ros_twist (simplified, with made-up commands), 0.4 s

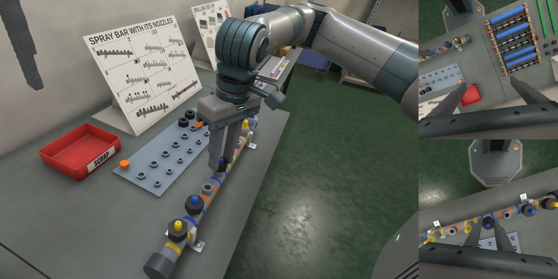R 445 -108 100, 0 0 -100, 21 98 0, 33. L 593 221 320, 0 0 -100, 0 100 0, 128. Base. Camera 243 244 470, 45 -65 -61, -77 -63 10

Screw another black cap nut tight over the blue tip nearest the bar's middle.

right_twist: {linear: {x: -0.001, y: -0.001, z: -0.001}, angular: {x: 0.00, y: 0.00, z: -2.08}}
right_gripper: {position: 0.000}
left_twist: {linear: {x: 0.000, y: 0.001, z: 0.000}, angular: {x: 0.00, y: 0.00, z: 0.00}}
left_gripper: {position: 0.128}
cmd_vel: {linear: {x: 0.000, y: 0.000}, angular: {z: 0.000}}
